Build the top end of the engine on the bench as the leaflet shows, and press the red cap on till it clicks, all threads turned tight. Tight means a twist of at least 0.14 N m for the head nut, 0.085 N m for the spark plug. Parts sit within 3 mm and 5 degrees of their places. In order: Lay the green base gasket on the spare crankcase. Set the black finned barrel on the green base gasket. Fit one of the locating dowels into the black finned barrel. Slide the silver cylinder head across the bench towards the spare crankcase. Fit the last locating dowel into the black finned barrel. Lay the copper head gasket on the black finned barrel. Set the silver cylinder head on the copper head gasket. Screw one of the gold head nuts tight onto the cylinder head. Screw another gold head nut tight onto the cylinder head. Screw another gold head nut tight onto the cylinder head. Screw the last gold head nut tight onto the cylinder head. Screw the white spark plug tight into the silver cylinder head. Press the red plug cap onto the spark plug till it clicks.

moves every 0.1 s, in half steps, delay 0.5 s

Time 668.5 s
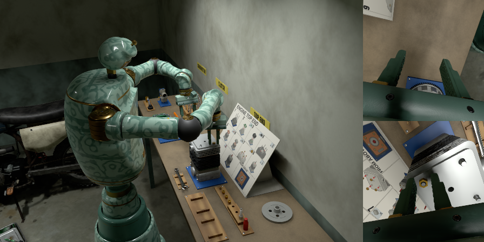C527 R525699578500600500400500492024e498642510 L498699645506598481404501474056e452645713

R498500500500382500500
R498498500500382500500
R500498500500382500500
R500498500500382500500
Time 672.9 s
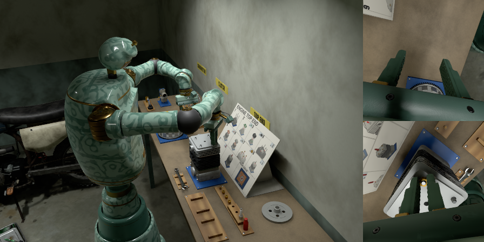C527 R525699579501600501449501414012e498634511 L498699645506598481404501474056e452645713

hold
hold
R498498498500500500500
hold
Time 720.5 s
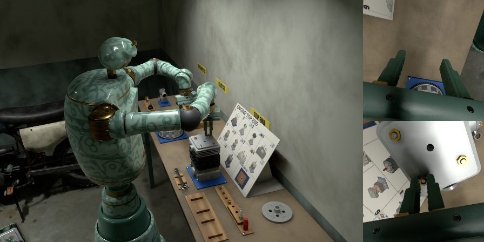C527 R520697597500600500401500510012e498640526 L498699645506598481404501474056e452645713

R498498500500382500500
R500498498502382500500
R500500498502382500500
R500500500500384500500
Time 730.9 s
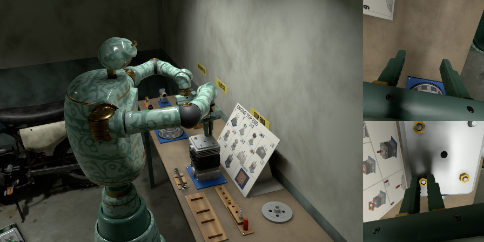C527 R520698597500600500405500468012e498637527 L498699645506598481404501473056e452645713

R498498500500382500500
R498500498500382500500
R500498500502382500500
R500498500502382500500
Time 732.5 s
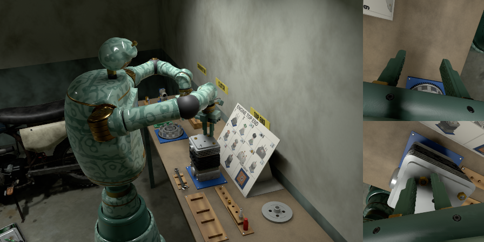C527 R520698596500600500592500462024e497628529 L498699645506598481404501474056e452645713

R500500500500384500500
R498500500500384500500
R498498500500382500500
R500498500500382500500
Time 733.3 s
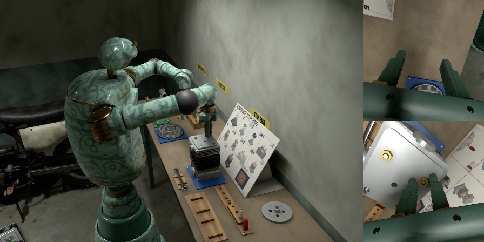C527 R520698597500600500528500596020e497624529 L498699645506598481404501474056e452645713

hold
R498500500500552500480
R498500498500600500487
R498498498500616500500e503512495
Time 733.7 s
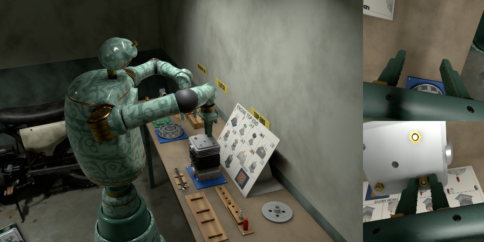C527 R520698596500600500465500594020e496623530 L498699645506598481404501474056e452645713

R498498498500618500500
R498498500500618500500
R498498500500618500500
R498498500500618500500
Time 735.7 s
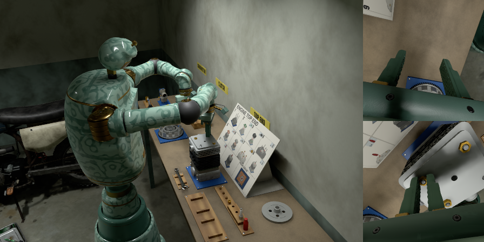C527 R520698597500600500466500406012e498633527 L498699645506598481404501474056e452645713

R500500498500600500512
R500500498500518500500
R500500498500430500500
R498498500500388500500
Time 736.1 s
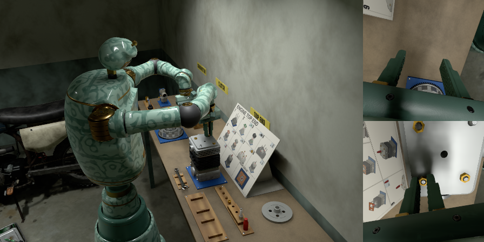C527 R520698597500600500405500468012e498637527 L498699645506598481404501473056e452645713

R498498500500382500500
R498498500500382500500
R498500500500382500500
R500500500500382500500
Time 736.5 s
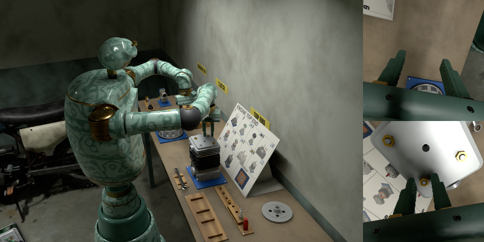C527 R520698596500600500400500506024e498640527 L498699645506598481404501474056e452645713

R500498500500382500500
R500498500500382500500
R498498498500382500500
R498498500500382500500
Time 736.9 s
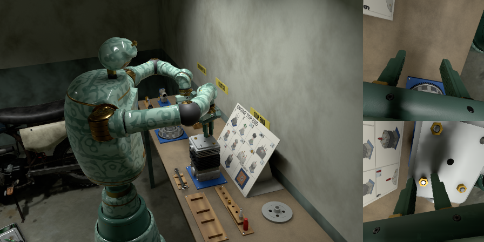C527 R520698596500600500433500426024e498635527 L498699645506598481404501474056e452645713

R500498500500382500500
R500500500500382500500
R498500500500382500500
R498498500500382500500
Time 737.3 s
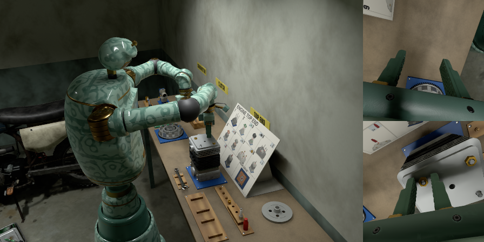C527 R520698596500600500517500401024e498631528 L498699645506598481404501474056e452645713

R500498500500384502496
R500498498500382502500
R500498498500382500500
R498500500500382500500
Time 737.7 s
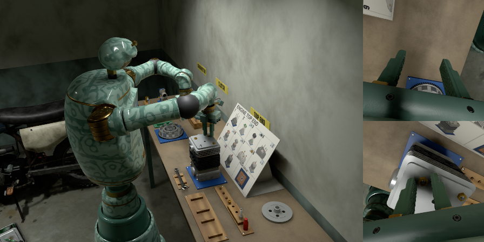C527 R520698596500600500588500452024e497628528 L498699645506598481404501474056e452645713

R498500500500382500500
R500498500500382500500
R500498500500382500500
R500498500500382500500
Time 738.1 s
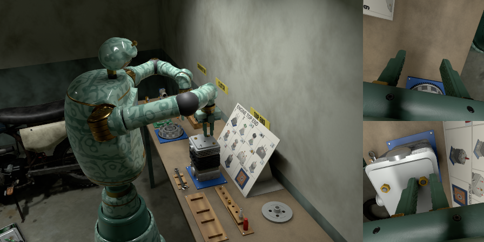C527 R520698596500600500588500548020e497625529 L498699645506598481404501474056e452645713

R498500498500390500500
R498500498500432502500
hold
R500498500500498500500
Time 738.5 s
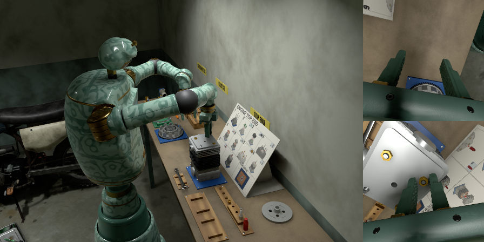C527 R520698597500600500527500596020e497624530 L498699645506598481404501474056e452645713

hold
R498500500500508500480
R498500500500550500500
R500500500500594500495e501508496
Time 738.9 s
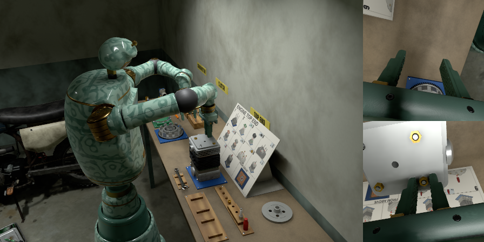C527 R520698596500600500465500594020e496623530 L498699645506598481404501474056e452645713

R500500500500614500500
R500500500500618500495
R500500500500618500500
R500500500500618500500
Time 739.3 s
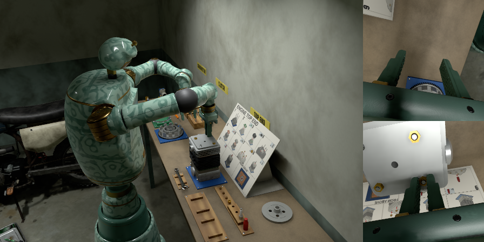C527 R520698596500600500472500596012e496623530 L498699645506598481404501474056e452645713

R500500500500618500500
R500500500500618500500e503514495
R500500500500618500500
R500500500500618500500
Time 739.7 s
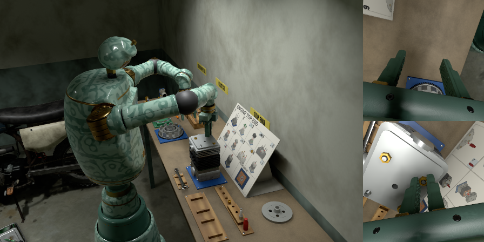C527 R520698596500600500554500584012e497625530 L498699645506598481404501474056e452645713

R500500500500618500500
R500500500500618500500
R500500500498618500500
R500500500498618500500
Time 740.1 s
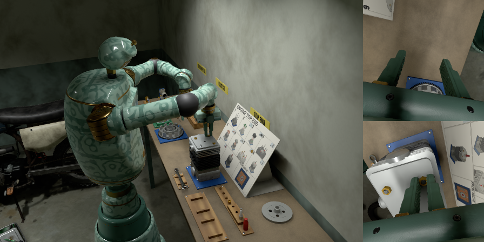C527 R520698597500600500599500510012e497627529 L498699645506598481404501473056e452645713

R500500500500618500500
R500500500500616498500e503522493
R500500498500618498500
R500500498500618500500
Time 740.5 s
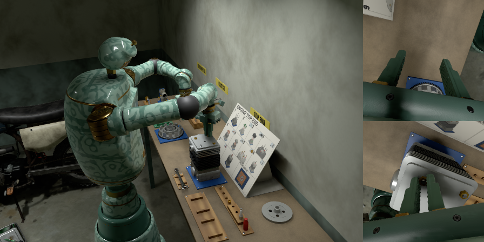C527 R520698597500600500570500428012e498629528 L498699645506598481404501474056e452645713

R500500498500618500500
R500500498500618500500
R500500498500618500500
R500500498500618500500
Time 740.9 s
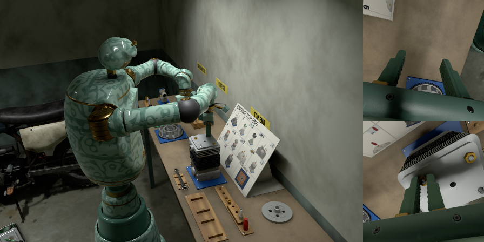C527 R520698597500600500488500401012e498632528 L498699645506598481404501474056e452645713

R500500498500618500500
R500500498500600500512
R500500498500518500500
R498500500500430500500
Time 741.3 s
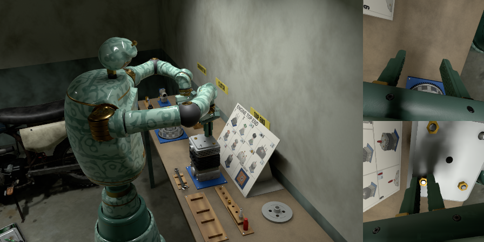C527 R520698597500600500415500448012e498636527 L498699645506598481404501473056e452645713

R498500500500390500500
R498500500500382500500
R498498500500382500500
R500498500500382500500
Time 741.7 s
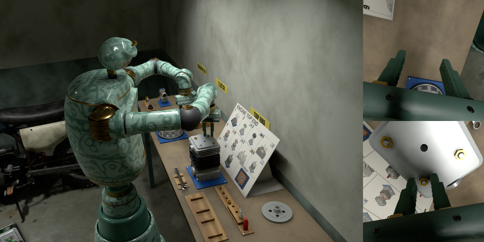C527 R520698596500600500402500520024e498640526 L498699645506598481404501474056e452645713

R500498500500382500500
R500498500500382500500
R498498500500382500500
R498498500500382500500
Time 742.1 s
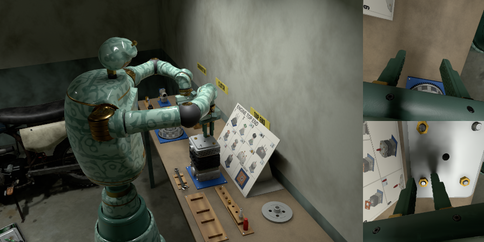C527 R520699596500600500418500443024e498636527 L498699645506598481404501474056e452645713

R498500500500382500500
R500500500500382500500
R500498500500382502500
R500498498500382502500
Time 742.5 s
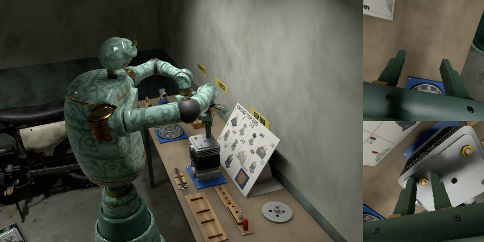C527 R520699596500600500494500400024e498632528 L498699645506598481404501474056e452645713

R498498498500382500500
R498500500502382500496
R500500500502382500500
R500498500500382500500
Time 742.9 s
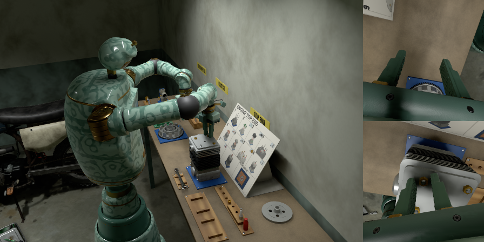C527 R520699597500600500581500442024e497628529 L498699645506598481404501474056e452645713

R500498500500382500500
R500498500500384500500
R498498498500384500500
R498500498500382500500
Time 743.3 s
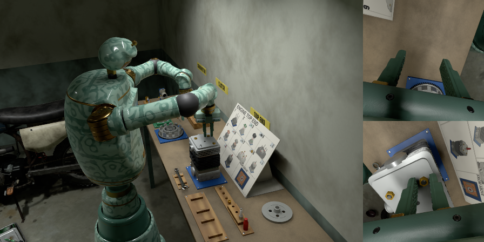C527 R520699597500600500599500517020e497627529 L498699645506598481404501474056e452645713

R500500500500382500500
R500498500500390500500
R498498500500432500500
R498500500500476500500
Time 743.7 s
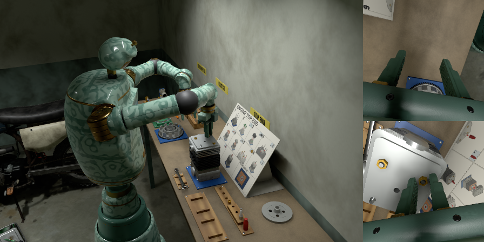C527 R520698597500600500549500587020e497625530 L498699645506598481404501474056e452645713

hold
hold
R500498498500550500480
R500498498500598500487
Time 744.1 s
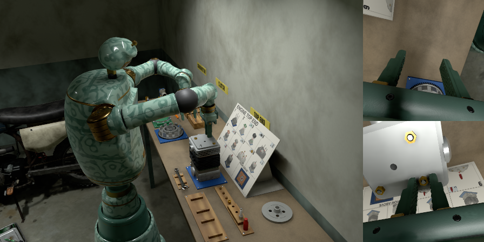C527 R520698596500600500469500595020e496623530 L498699645506598481404501474056e452645713

R500500500500616500500
R498500500500616500500e503514493
R498500500500616500500
R498500500500616500500
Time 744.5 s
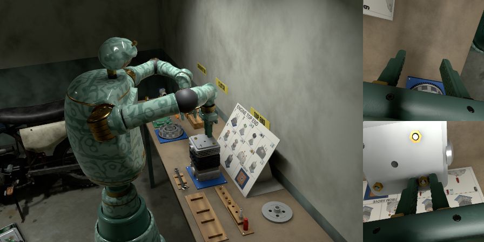C527 R520699597500600500469500595016e496623530 L498699645506598481404501474056e452645713

R500500500500616500500
R500500500500616500500
R500500500500616500500
R500500500500614500500
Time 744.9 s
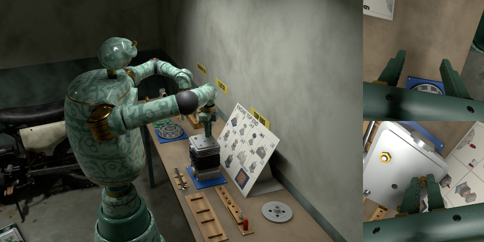C527 R520699596500600500553500585012e497625530 L498699645506598481404501474056e452645713

R500500500500616500500
R500500500500616498500
R500500500500616498500
R500500500500616500500
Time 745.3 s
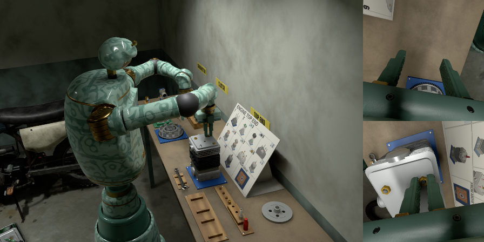C527 R520699596500600500599500513012e497627529 L498699645506598481404501474056e452645713

R500500500500616500500
R500500500500614500500
R500500500500616500500e501518496
R500500498500612500500
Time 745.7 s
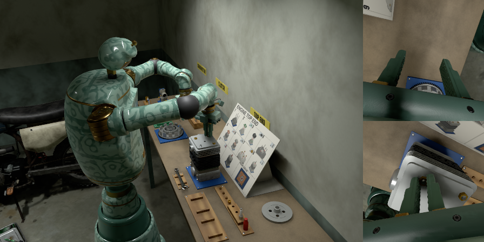C527 R520699597500600500565500424012e498629528 L498699645506598481404501474056e452645713

R500500498500590500500
R500500498500562500500
R500500498498532500500
hold
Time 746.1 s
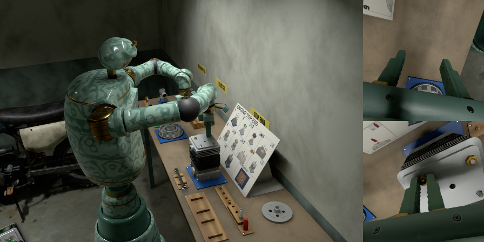C527 R520699597500600500483500401012e498632528 L498699645506598481404501474056e452645713

hold
R500500498500502500511
hold
hold
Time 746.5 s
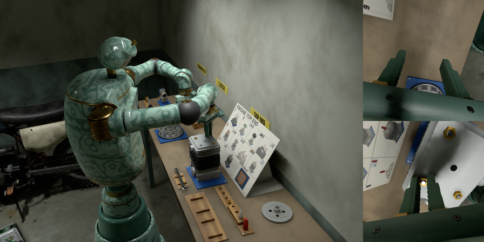C527 R520699597500600501440500420013e498634527 L498699645506598481404501473056e452645713

hold
hold
hold
hold
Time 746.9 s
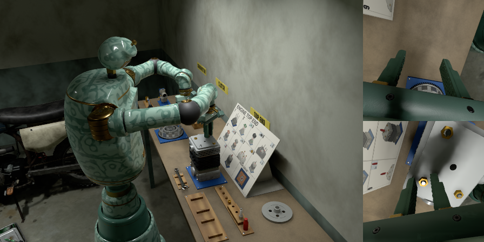C527 R520699596500600500438500422024e498634527 L498699645506598481404501474056e452645713

R500478492500494500500
R504460477500486500500
R513470442500468500500
R522488408500450500500
R527498391500440500500
R529500388500436500500
R529500388500436500500
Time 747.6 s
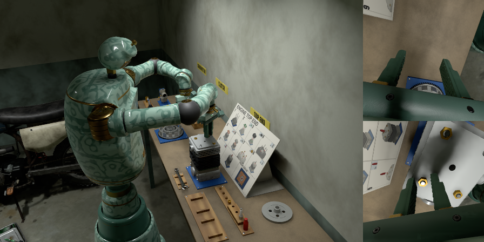C527 R520697596500600500439500421024e498633527 L498699645506598481404501474056e452645713

R527498389500436500500
R526498387500436500500
R527502389498436500500
R528512393498430500500
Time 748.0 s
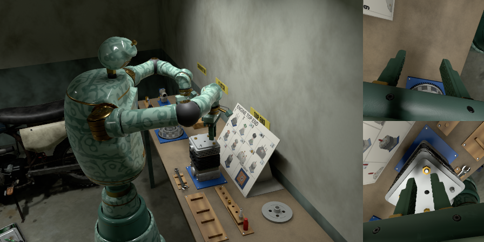C527 R525693578500600500469500405024e497628511 L498699645506598481404501474056e452645713

R525526401500422500500
R518558427500416500500
R510590457500412500500
R505608483498412498500
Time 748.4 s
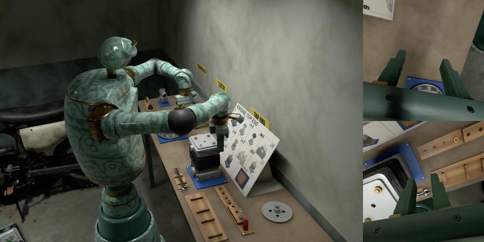C527 R531693553500600501518500402024e492626492 L498699645506598481404501473056e452645713

R500614498500420498500
R498614500500450500500
R498608500500480500500
R498590500
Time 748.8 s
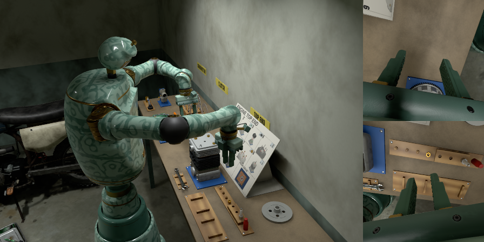C527 R537700533500600501569500427024e487628481 L498699645506598481404501474056e452645713

R498566502500500498500
R500534502
hold
hold
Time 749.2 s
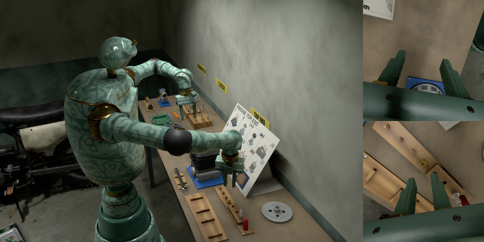C527 R537728530499600500597501475024e489644485 L498699645506598481404501473056e452645713

hold
hold
hold
R498508500
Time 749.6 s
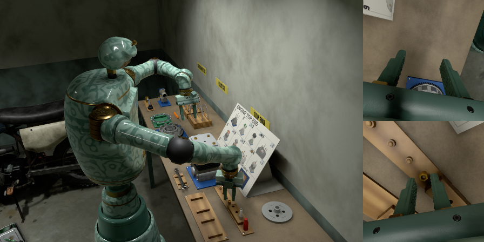C527 R537740530500600500597500476024e490650487 L498699645506598481404501474056e452645713

R498516502
R498514502
R500510500
hold
hold
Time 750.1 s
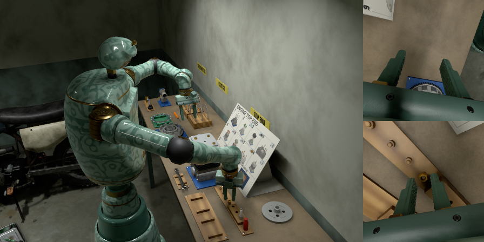C527 R537741530500600500597500476024e490650487 L498699645506598481404501474056e452645713

R500498500500498498477
hold
hold
hold
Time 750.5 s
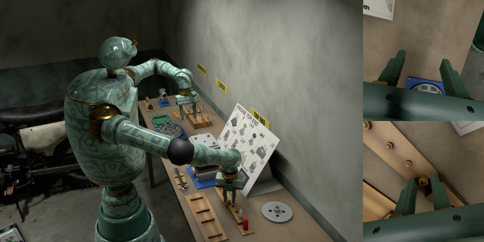C527 R537743531500600500597500476024e490652488 L498699645506598481404501474056e452645713

hold
hold
R498474500
R498444500
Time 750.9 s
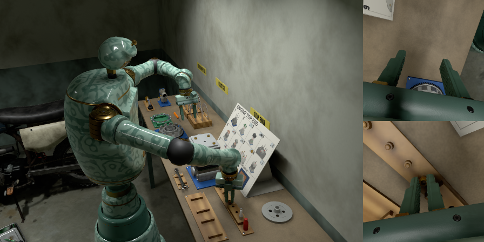C527 R537743531501600500597499477012e490652488 L498699645506598481404501474056e452645713

R498416500502498500500
R496398503500490502500
R494394511500456502500
R489396518500420502500
R487398519500406502500
R486400521500404500500
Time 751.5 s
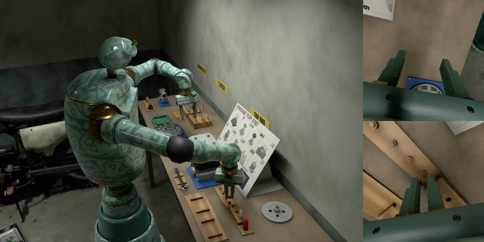C527 R537735531501600500597499477012e490648486 L498699645506598481404501474056e452645713

R481410528500404500500
R475422540500404502500
R465446558498404502500
R454472576498404500500
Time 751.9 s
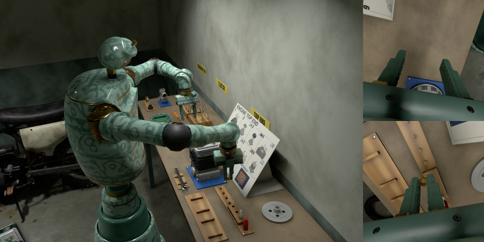C527 R536712533501600501598499518012e488634483 L498699645506598481404501473056e452645713

R444492589500408500500
R440504596500412500500
R440508596500416500500
R442508589502420500500
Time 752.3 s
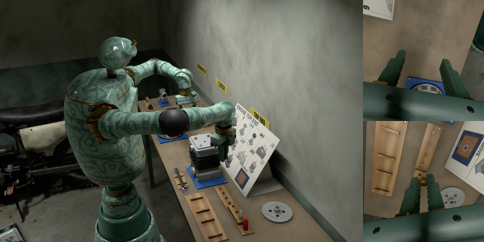C527 R531694540500600501561499579012e487621484 L498699645506598481404501474056e452645713

R455506572502436500500
R469504549500456500500
R483502526500478500500
hold
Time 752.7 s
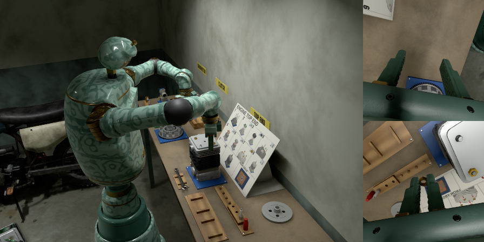C527 R517693563500600499488501599012e492617498 L498699645506598481404501474056e452645713

hold
hold
R500508498502496502500
R502516498502492502500
